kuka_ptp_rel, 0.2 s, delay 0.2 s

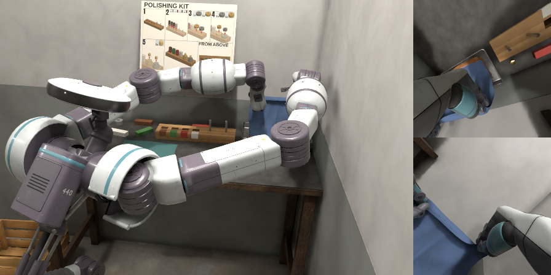R joints -30 132 81 65 105 -30 -19, 1083 -366 1020, 55 6 -83, 73 45 52, 0, tips 20 50 154, 30 61 154, 6 61 155. L joints 148 -7 -92 54 67 -81 -86, 995 -196 988, 90 35 -25, 12 35 93, 0, tips 18 -54 152, 33 -61 155, 6 -62 154. Torso joints 167. Base. Camera -586 -866 1582, 78 46 -43, 52 -85 3

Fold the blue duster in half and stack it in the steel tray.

R: PTP_REL {A1 -0.62, A2 0.36, A3 0.05, A4 -0.37, A5 0.13, A6 0.81, A7 -0.22}
L: PTP_REL {A1 -0.51, A2 0.09, A3 -0.40, A4 0.12, A5 -0.79, A6 0.47, A7 0.52}
